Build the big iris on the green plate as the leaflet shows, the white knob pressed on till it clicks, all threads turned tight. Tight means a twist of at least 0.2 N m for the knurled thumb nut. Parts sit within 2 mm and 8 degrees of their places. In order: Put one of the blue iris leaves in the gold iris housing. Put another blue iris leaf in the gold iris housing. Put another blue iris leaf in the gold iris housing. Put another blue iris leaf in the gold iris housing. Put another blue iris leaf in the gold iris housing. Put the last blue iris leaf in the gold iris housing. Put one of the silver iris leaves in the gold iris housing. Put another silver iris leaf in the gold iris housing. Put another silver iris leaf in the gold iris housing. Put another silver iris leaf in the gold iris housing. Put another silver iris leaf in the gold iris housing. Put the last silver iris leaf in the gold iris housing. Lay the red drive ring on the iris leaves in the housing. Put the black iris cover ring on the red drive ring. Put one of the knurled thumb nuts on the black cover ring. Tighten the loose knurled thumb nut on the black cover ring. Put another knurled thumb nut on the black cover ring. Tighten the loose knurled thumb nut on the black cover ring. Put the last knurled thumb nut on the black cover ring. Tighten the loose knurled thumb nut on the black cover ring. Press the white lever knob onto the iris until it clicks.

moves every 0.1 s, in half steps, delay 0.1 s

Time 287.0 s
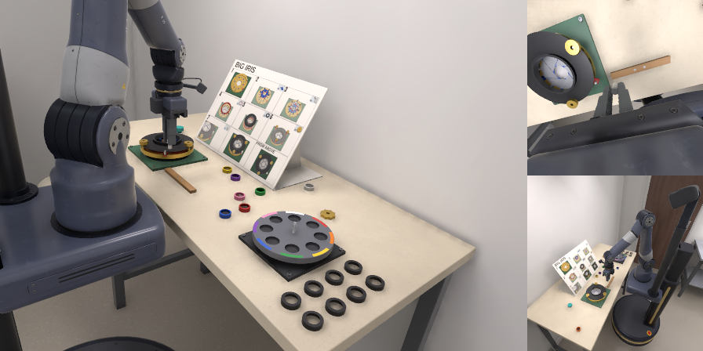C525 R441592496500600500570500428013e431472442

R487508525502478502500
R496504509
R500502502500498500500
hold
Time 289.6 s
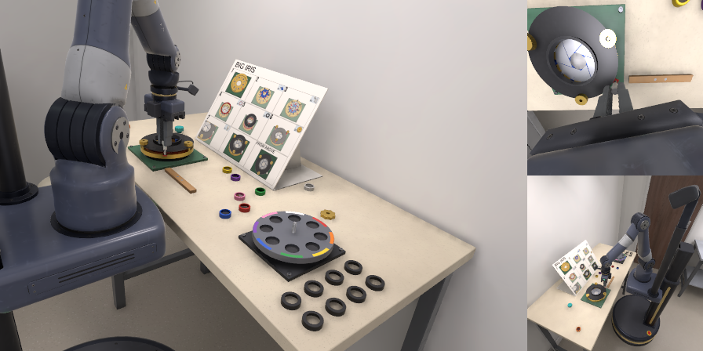C525 R438597502499600501580501440013e431474447

R500506498
R500506500
R502506498
hold
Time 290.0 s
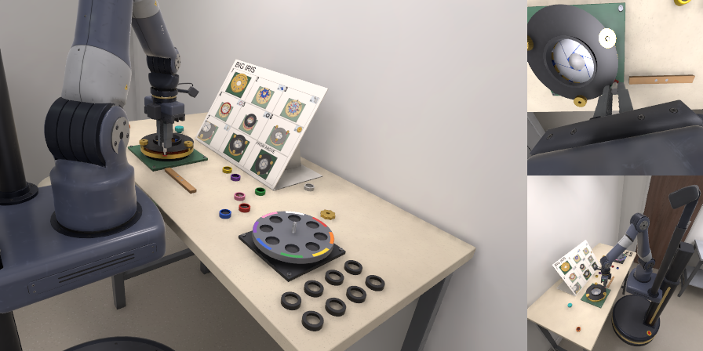C525 R438599502499600501580501440013e432474448

hold
hold
R500502500
R500508500
R500510498
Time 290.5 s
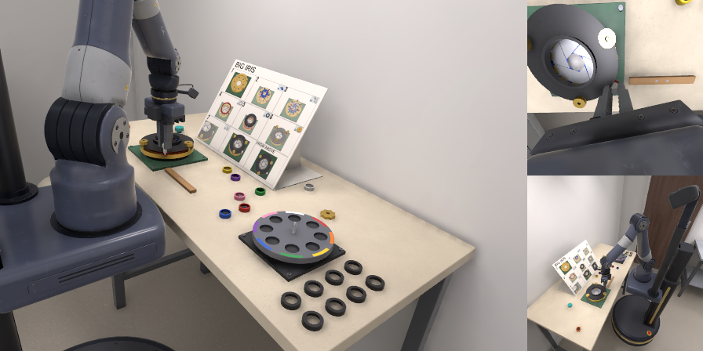C525 R438600502499600501580501440013e432475449

R500508498
R502508500
R502512500
hold
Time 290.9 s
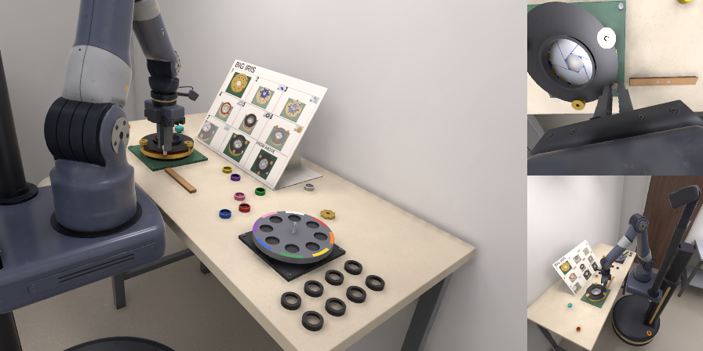C525 R438601501499600501580501440013e432475450

R500510500
R500506500
R500504500
R500500500
R500498500
hold
hold
R502498500
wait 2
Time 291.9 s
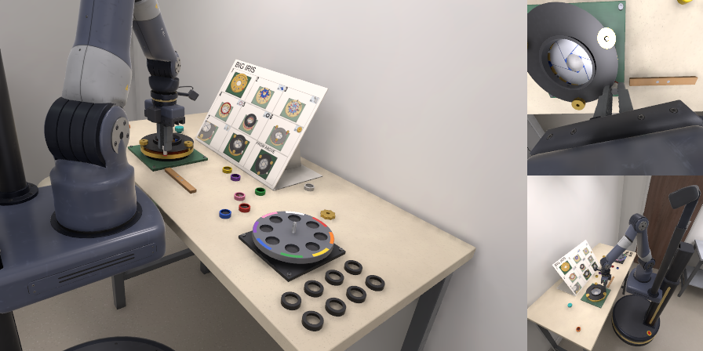C525 R438600501499600501580501440013e432475450

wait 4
R500500498
R498502498500500500512
hold
hold
R502500498
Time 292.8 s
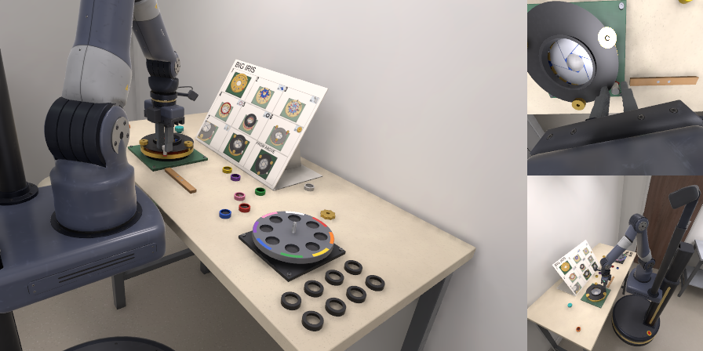C525 R438601502499600501580501440025e432475450

hold
hold
R500494498
R500486498500500500512
R500468498
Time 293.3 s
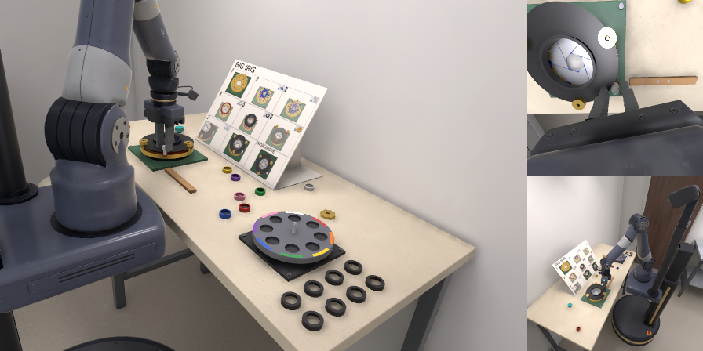C525 R438599502499600501580501440031e432475449

R497448495500500500537
R487426486
R477410480500500500540
R470410476500500500540
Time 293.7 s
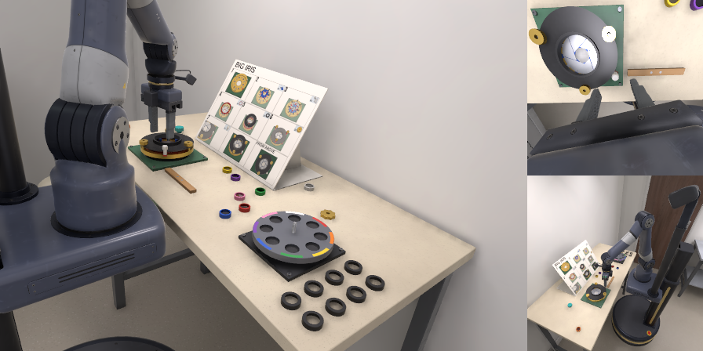C525 R435584499500600501580501440064e429470436

R467420472498500500540
R475444477498500500537
R485466485
R492484493
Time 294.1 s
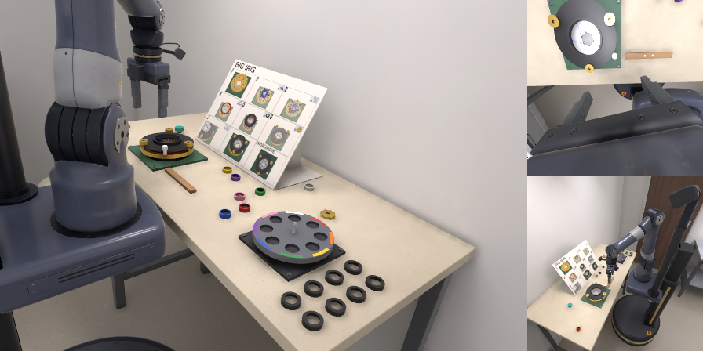C525 R430571495500600501580501440100e427467423

hold
hold
hold
hold
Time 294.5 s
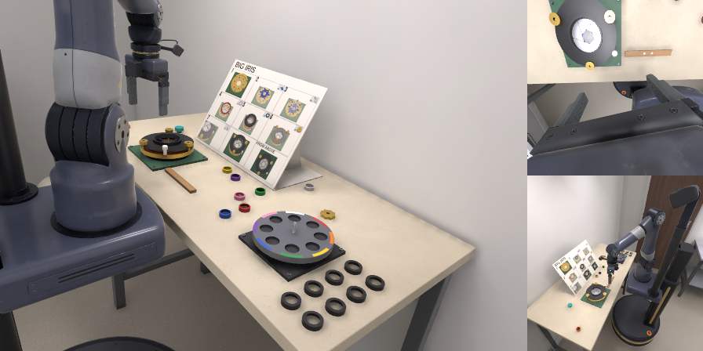C525 R429571495500600500580501440110e427467423

hold
hold
hold
hold
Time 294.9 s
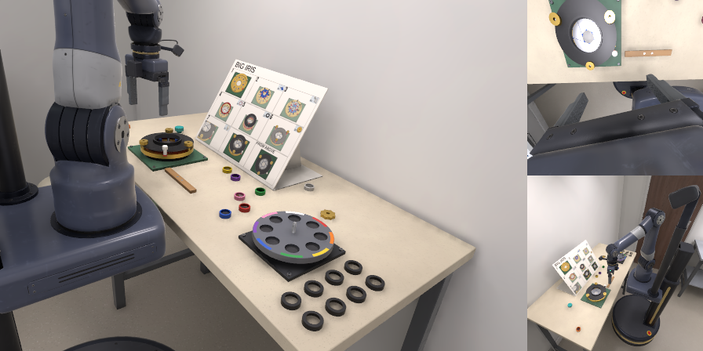C525 R429571495500600500580501440110e427467423

hold
hold
hold
hold
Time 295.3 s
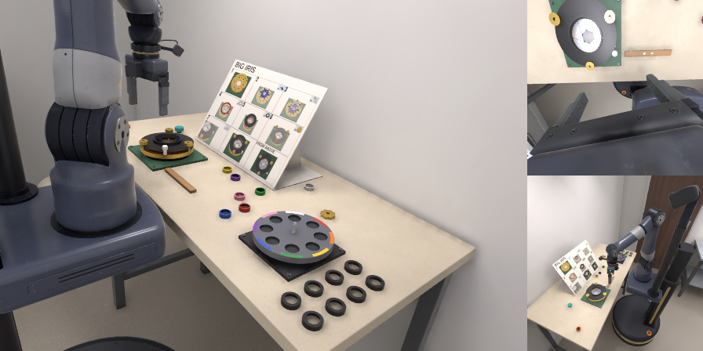C525 R429571495500600500580501440110e427467423

done
